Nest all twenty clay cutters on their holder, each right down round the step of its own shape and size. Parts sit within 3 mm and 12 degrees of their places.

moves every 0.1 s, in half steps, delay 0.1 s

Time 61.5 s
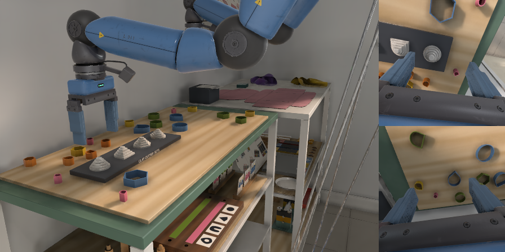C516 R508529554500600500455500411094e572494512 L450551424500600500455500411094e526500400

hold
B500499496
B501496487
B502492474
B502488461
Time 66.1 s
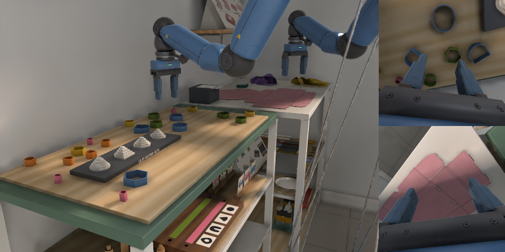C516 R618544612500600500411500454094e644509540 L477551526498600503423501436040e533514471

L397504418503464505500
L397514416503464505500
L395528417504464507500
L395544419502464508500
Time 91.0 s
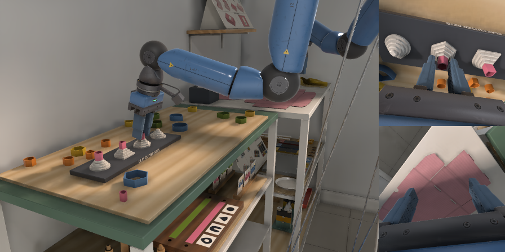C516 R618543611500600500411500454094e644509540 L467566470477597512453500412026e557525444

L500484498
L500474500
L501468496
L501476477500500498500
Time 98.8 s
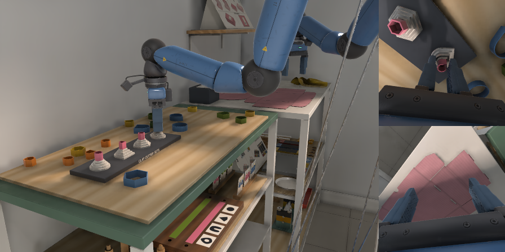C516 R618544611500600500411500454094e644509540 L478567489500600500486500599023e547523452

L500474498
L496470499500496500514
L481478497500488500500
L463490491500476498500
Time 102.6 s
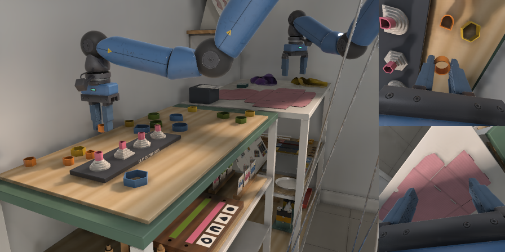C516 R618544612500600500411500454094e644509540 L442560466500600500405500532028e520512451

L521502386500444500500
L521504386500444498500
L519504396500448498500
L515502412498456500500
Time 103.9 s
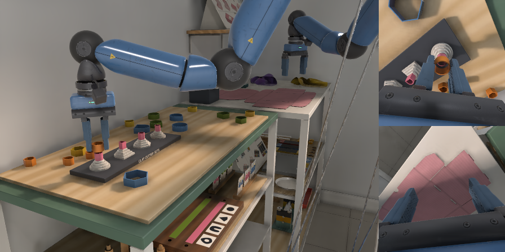C516 R618543611500600500411500454094e644509540 L448561432500600500403500474028e526516438

L500528500
L500526500
L502520500
L502512500
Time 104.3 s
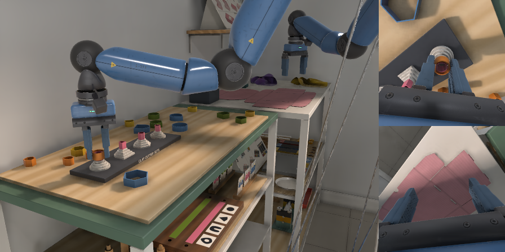C516 R618544611500600500411500454094e644509540 L448567432500600500403500474028e527516438

L500506500500500500510
L500502500500500500508
hold
L500500500
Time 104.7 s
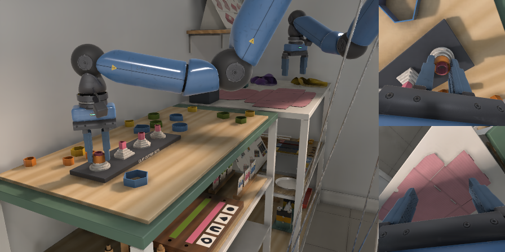C516 R618543611500600500411500454094e644509540 L448568432500600500403500474028e527516439

hold
hold
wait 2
L500492500
L500482500
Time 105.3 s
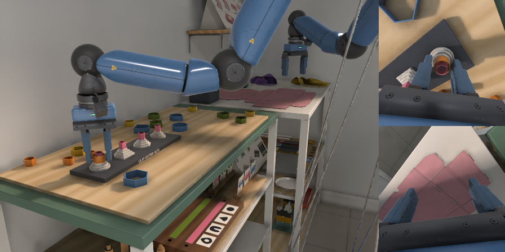C516 R618543611500600500411500454094e644509540 L448568432500600500403500474036e527516439

L500470500
L499464502500496500497
L492472516500486500500
L482488533500472500500
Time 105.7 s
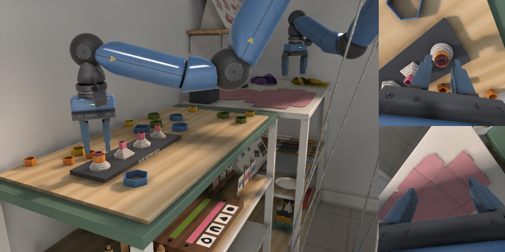C516 R618543611500600500411500454094e644509540 L447561434500600500405500469036e526516439

L469502557500450500500
L459512574500434500500
L456522579500432500500
L461528574500436500500
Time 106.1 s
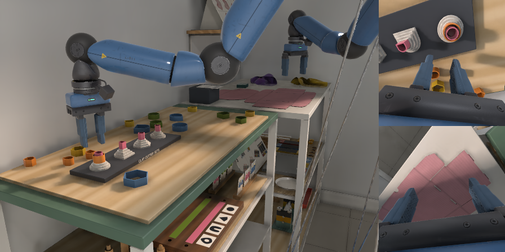C516 R618543611500600500411500454094e644509540 L440563446500600499423500436033e521513443

L472526554502452500500
L483522531502472501500
L493516512500488502500
L499508502
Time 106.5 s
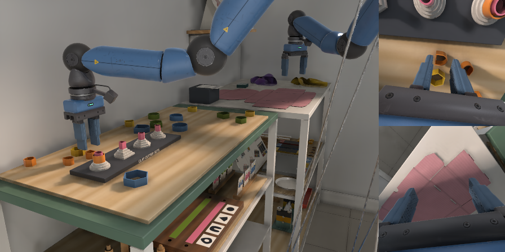C516 R618544612500600500411500454094e644509540 L434569457500600500446500416033e514508448

L500502500
hold
L500500500
hold
L500500500500498500500
L500504500
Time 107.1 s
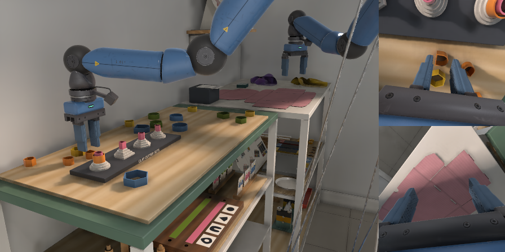C516 R618544611500600500411500454094e644509540 L434569457500600500447500416033e514508448

L502510500
L502518500
L500524498
L500522498
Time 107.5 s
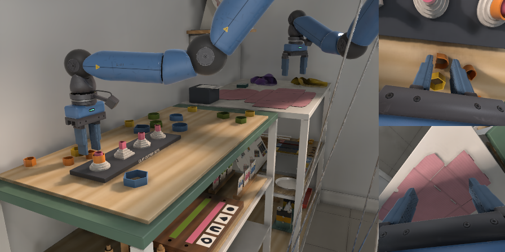C516 R618543611500600500411500454094e644509540 L434573457500600500447500415033e514508448

L500516500500500500488
L500508500
L500502500
hold
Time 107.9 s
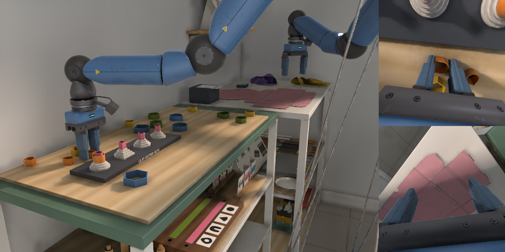C516 R618543611500600500411500454094e644509540 L434576457500600500447500415024e513508448

L502500500500500500496
hold
L500500500500500500496
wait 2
L500490500500500500505
L502474500
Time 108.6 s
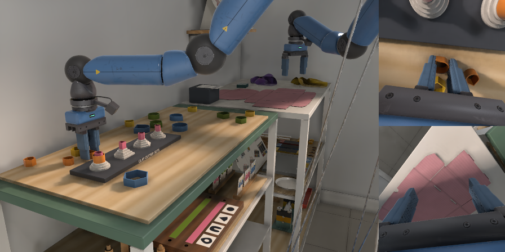C516 R618544611500600500411500454094e644509540 L434575457500600500447500415024e513508448

L506454499500508500500
L510438498500518500500
L521440495500536500500
L531454492500554500500
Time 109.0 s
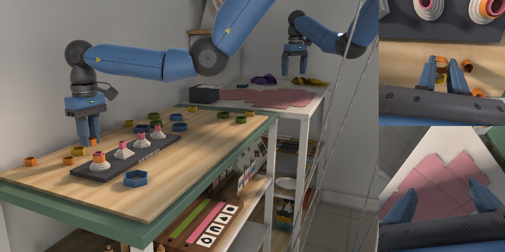C516 R618544611500600500411500454094e644509540 L437563456499600500435499424024e516510447

L537474491500566498500
L541492490500574498500
L541500490500576498500
L543502489500578500500
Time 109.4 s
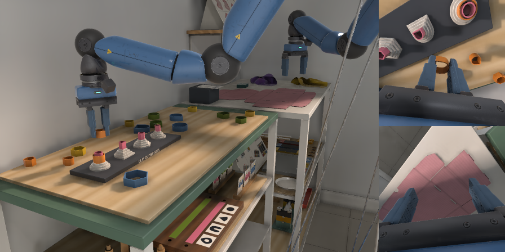C516 R618543611500600500411500454094e644509540 L445560454500600500405500469024e524515446

L543502489500578500500
L543502489500576500500
L537502491500570500500
L533504492500560498500
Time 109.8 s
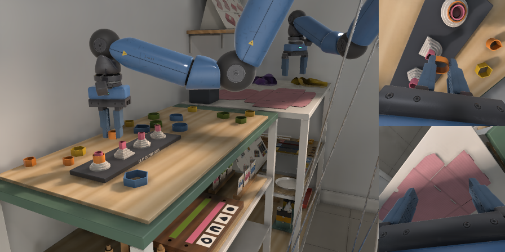C516 R618543611500600500411500454094e644509540 L454560452499600500403499525024e532519445

L523502494500544498500
L514502497500526500500
L506500499500512500500
L502500500
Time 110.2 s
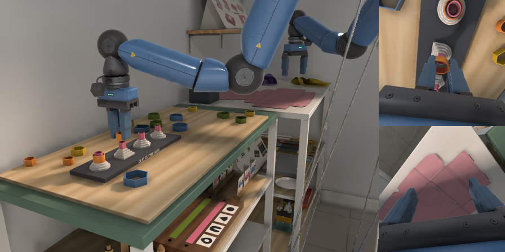C516 R618543611500600500411500454094e644509540 L458561451500600500411500546024e535520444

hold
hold
L500504500
L500510500
L500520500
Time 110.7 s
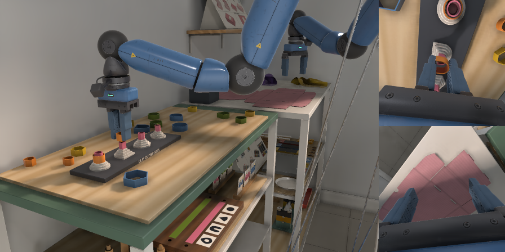C516 R618543611500600500411500454094e644509540 L458562451500600500412500547024e536520444

L500528500
L500526500
L502520500
L500512500
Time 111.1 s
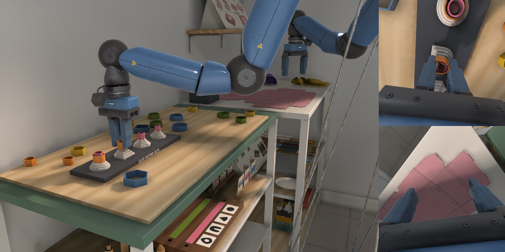C516 R618543611500600500411500454094e644509540 L458567451500600500412500547024e537520444

L500506500500502500510
L500502500500502500509
hold
L500500500
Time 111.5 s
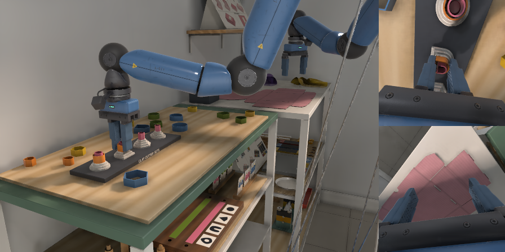C516 R618543611500600500411500454094e644509540 L458568451500600500412500547034e537520444

hold
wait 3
L500490500
L500480500
L500466500
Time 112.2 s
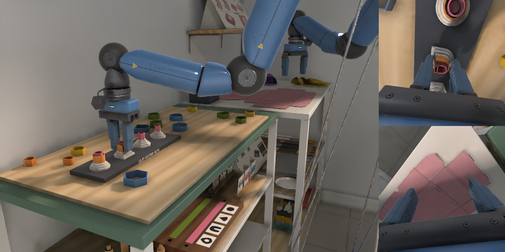C516 R618543611500600500411500454094e644509540 L458567451500600500412500547033e536520444

L498456499500496500503
L489464499504484499500
L477478499507472496500
L459490500509452496500
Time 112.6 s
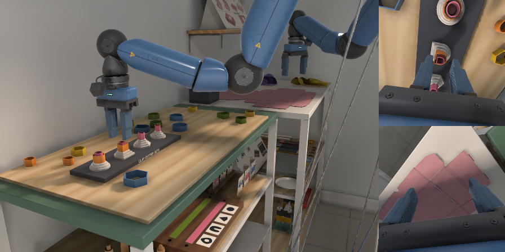C516 R618544612500600500411500454094e644509540 L456559451500600502408500540033e532519444

L442496500514434497500
L432500498516424500500
L427500498517420502500
L427498498517418504500
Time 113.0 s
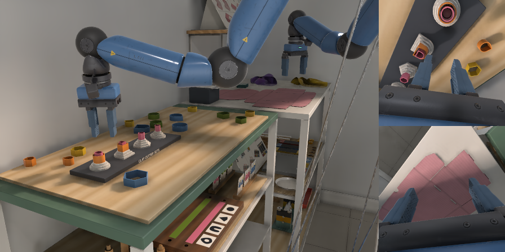C516 R618544611500600500411500454094e644509540 L443559451499599512400500490036e522514442

L425496498518418508500
L425498496517418510500
L422500495514416513500
L422508493512416514500
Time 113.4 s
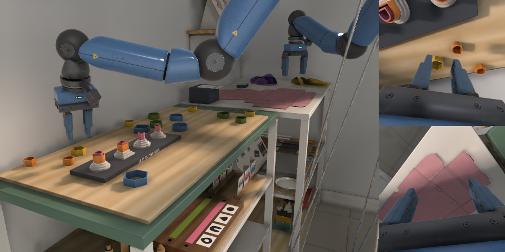C516 R618543611500600500411500454094e644509540 L428558450485597520420500440036e517510441

L422514493510418516500
L423522490507418519500
L425528488505418519500
L431528488500424518500
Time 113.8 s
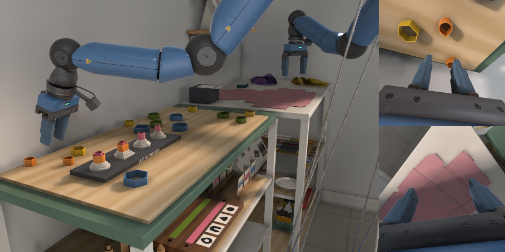C516 R618543611500600500411500454094e644509540 L411562449464593511472500404036e512507442

L442522490498436515500
L459516494499454511500
L476510496498472509500
L491504496499488504500
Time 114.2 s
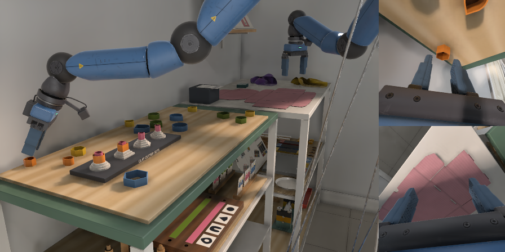C516 R618544612500600500411500454094e644509540 L398567446454588490522500402036e503499447

hold
hold
L500498500
hold
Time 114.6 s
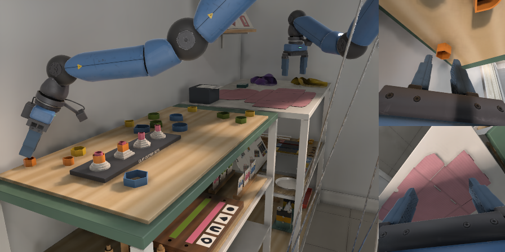C516 R618543611500600500411500454094e644509540 L397568446453588488525500403036e503499447

L500504500
L502512500
L501518498
L501522498500498500500
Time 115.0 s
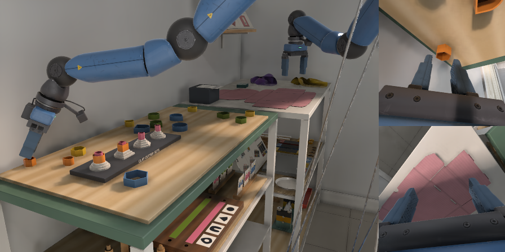C516 R618544612500600500411500454094e644509540 L397569446453588488525500403036e502499447

L500520500
L500516502500500500487
L500508500
L500502500
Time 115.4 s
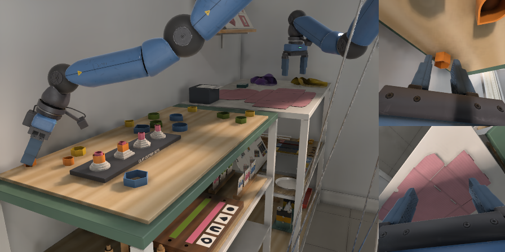C516 R618543611500600500411500454094e644509540 L397574446453588488525500403036e501497447

hold
hold
hold
hold
hold
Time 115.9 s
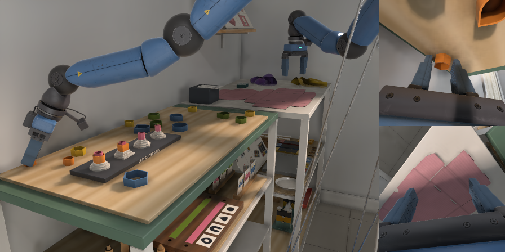C516 R618543611500600500411500454094e644509540 L397574446453588488525500403027e500497447

hold
hold
L500490498500500500495
L502476500
L509454502500502500500
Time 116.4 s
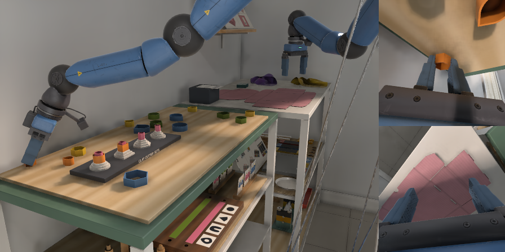C516 R618544611500600500411500454094e644509540 L397572446453588488525500403026e502498447

L520438507500506500500
L546440517500514500500
L575454527500524500500
L604476536500532500500
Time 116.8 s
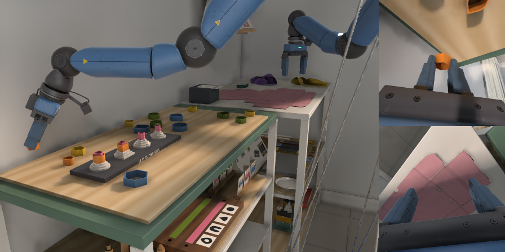C516 R618543611500600500411500454094e644509540 L405560448452588492518500402026e515509446

L624492543500538500500
L633500547500540500500
L633502547500540500500
L633504547500540500500
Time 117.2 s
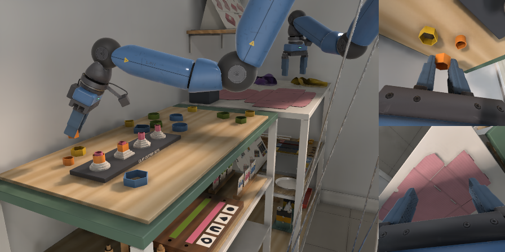C516 R618543611500600500411500454094e644509540 L431558458451587505490500401026e541522445

L631506546500540498500
L620506542500538498500
L604506536502534500500
L575504527502524500500
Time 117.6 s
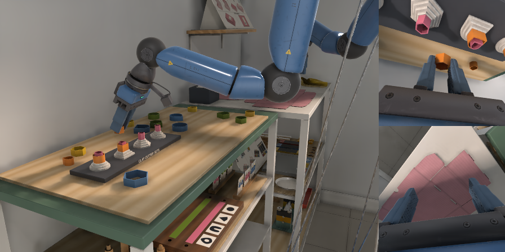C516 R618543611500600500411500454094e644509540 L459558467455587518462499408026e564525442

L546504517500514498500
L520504507
hold
hold
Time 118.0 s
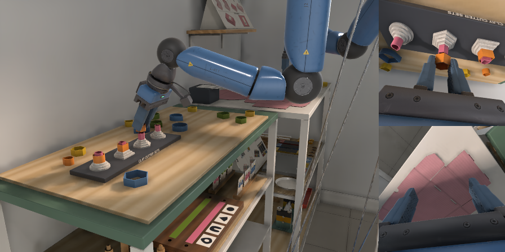C516 R618543611500600500411500454094e644509540 L467559470457588522454500411026e569525441

L500500500
hold
L500502500
L498508500
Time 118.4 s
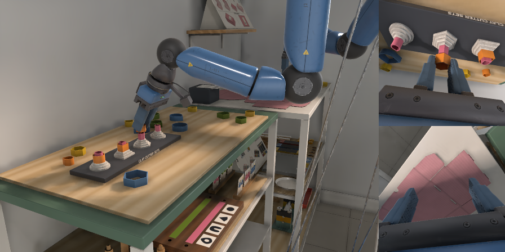C516 R618543611500600500411500454094e644509540 L467559470457588522454500411026e569525441

L498520500
L498528500
L500526500
L500518500
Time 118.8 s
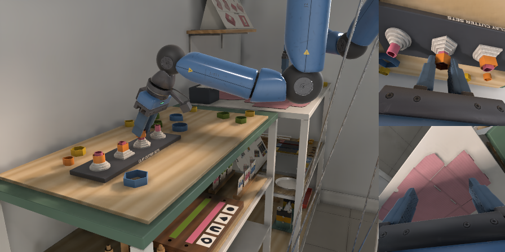C516 R618544611500600500411500454094e644509540 L467564470457588522454500411026e569525441

L500512500
L500508500500502502510
L500504500500502500508
L500500500500500500500
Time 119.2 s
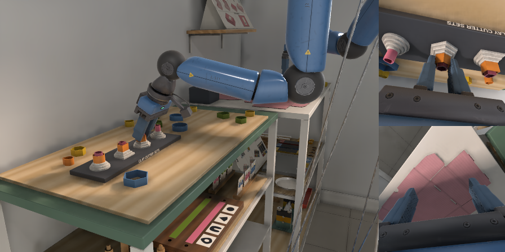C516 R618543611500600500411500454094e644509540 L467566471457588523453500412028e570525441

hold
hold
hold
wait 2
L500492498
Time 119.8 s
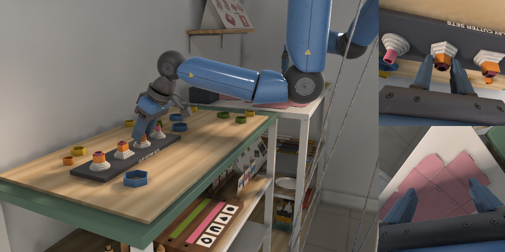C516 R618543611500600500411500454094e644509540 L467566471457587523453500412034e570525441

L500482498
L500468500
L495460497500498498500
L479468489496494493500
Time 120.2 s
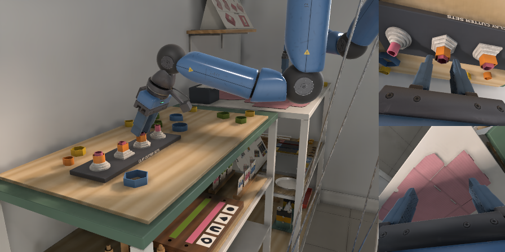C516 R618543611500600500411500454094e644509540 L466560470457588522454500411034e568525441

L459484475495488487500
L428496458491482480500
L404504446488476470500
L395512442489472466500
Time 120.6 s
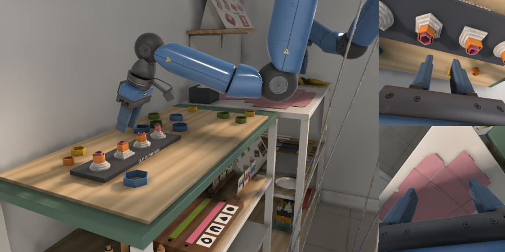C516 R618544612500600500411500454094e644509540 L452559462469594512466500406034e547523444

L397516441489472466500
L411518448491474471500
L425522457494478477500
L437526464495482479500
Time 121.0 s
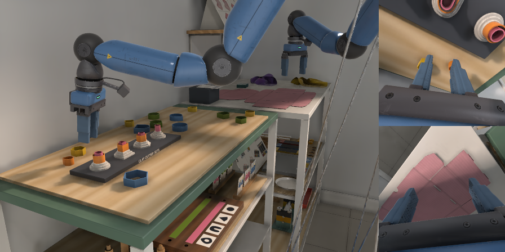C516 R618543611500600500411500454094e644509540 L432563451491600502485501401034e517511445

L452526473496486484500
L467526482500490490500
L483522490499496494500
L495512497
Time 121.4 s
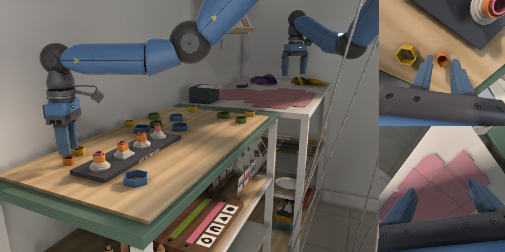C516 R618543611500600500411500454094e644509540 L424569446501600500492500400034e503499444

L500506502
hold
hold
hold
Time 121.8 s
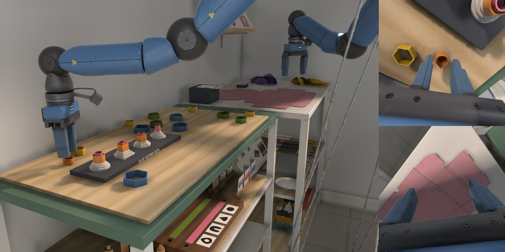C516 R618544611500600500411500454094e644509540 L424569446500600499492499400034e503499444

L500506498
L500512498
L500518498
L502522500
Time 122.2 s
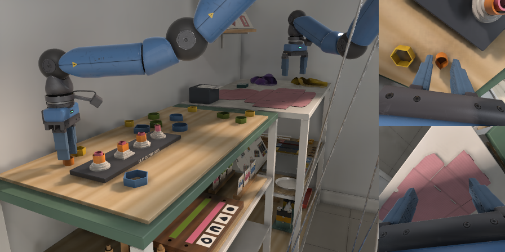C516 R618543611500600500411500454094e644509540 L424572446500600499492499400034e502499444

L502520500
L500514500500500500487
L500508500
L500504500
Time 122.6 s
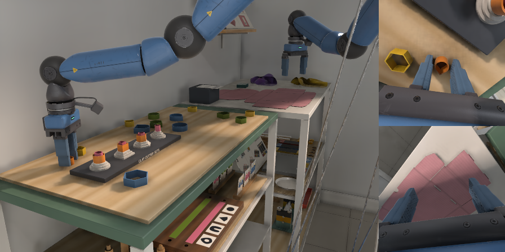C516 R618543611500600500411500454094e644509540 L424575446500600499492499400034e501498444

hold
hold
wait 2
L502500500500500500495
hold
